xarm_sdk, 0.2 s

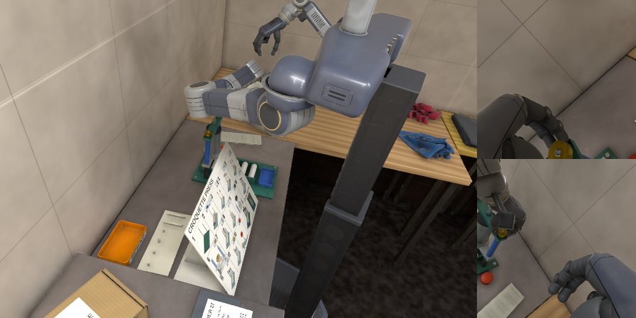R 423 -405 1237, 0 1 -100, 71 71 0, 42, tips 15 18 125, 24 76 125, 7 75 125, -10 41 66, -22 39 59. L 473 -157 1044, -1 -1 -100, -98 -19 1, 20, tips 12 -31 124, 24 -64 125, 7 -67 125, -9 -41 57, -21 -41 52. Base. Camera -120 824 1744, 34 -70 -63, -85 -51 10
right.set_servo_cartesian([422.5, -405.1, 1236.9, 179.9, -0.3, 134.8])
right.set_gripper_position(375)
right.move_thumb(15.1, 18.2, 124.5)
right.move_index(23.7, 76.1, 124.9)
right.move_middle(6.7, 75.0, 124.9)
right.move_ring(-9.7, 40.6, 65.9)
right.move_little(-21.6, 39.4, 59.2)
left.set_servo_cartesian([473.1, -157.2, 1044.5, 179.6, -0.3, -78.9])
left.set_gripper_position(178)
left.move_thumb(11.9, -30.7, 123.6)
left.move_index(24.5, -64.2, 124.9)
left.move_middle(6.5, -67.3, 125.3)
left.move_ring(-9.5, -40.7, 57.3)
left.move_little(-21.5, -40.7, 51.7)
base.move(0.0, 0.0, 0.0)

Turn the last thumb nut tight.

right.set_servo_cartesian([422.0, -403.6, 1237.6, 179.9, -0.2, 134.8])
right.set_gripper_position(377)
right.move_thumb(15.0, 18.3, 124.5)
right.move_index(23.7, 76.5, 125.8)
right.move_middle(6.7, 75.1, 124.9)
right.move_ring(-9.8, 40.2, 65.4)
right.move_little(-21.4, 39.5, 59.3)
left.set_servo_cartesian([472.8, -152.8, 1044.6, 179.7, 0.0, -70.3])
left.set_gripper_position(41)
left.move_thumb(18.0, -59.9, 111.7)
left.move_index(21.3, -50.1, 120.1)
left.move_middle(5.7, -50.5, 118.3)
left.move_ring(-10.0, -41.3, 56.7)
left.move_little(-21.2, -40.8, 51.3)
base.move(-0.1, 0.2, 0.0)
